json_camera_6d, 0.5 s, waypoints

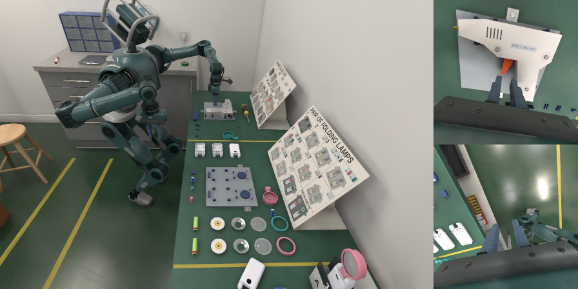R -268 -41 981, -3 79 62, -100 -6 2, 29. L -10 -253 1367, -4 80 60, -2 60 -80, 19. Base. Camera 695, 4 -79 -61
{"right": {"position": [-0.268, -0.041, 0.981], "rotation": [-0.049, 0.616, -0.786, -0.998, -0.057, 0.018], "gripper": 0.029}, "left": {"position": [-0.010, -0.253, 1.367], "rotation": [0.999, 0.047, 0.006, -0.023, 0.603, -0.797], "gripper": 0.019}, "base": [0.000, 0.000, 0.000]}

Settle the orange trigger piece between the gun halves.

{"right": {"position": [-0.268, -0.041, 0.981], "rotation": [-0.049, 0.616, -0.786, -0.998, -0.057, 0.018], "gripper": 0.029}, "left": {"position": [-0.009, -0.256, 1.370], "rotation": [0.997, 0.071, -0.026, -0.064, 0.602, -0.796], "gripper": 0.019}, "base": [0.000, 0.000, 0.000]}
